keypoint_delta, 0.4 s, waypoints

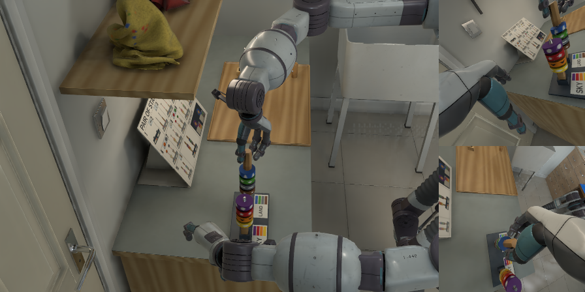R 47 983 1041, -25 94 -24, 67 34 66, 37, tips 22 30 153, 34 87 154, 9 87 154. L -71 1080 757, -15 97 20, 57 25 -78, 119, tips 22 14 152, 30 -130 154, 6 -130 154. Base. Camera 1225, -3 67 74, 100 4 0

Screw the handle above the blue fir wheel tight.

R501500500508504507492496491t499508500i500494500m500494500 L500500500499501500499500500m500500500 B500500499
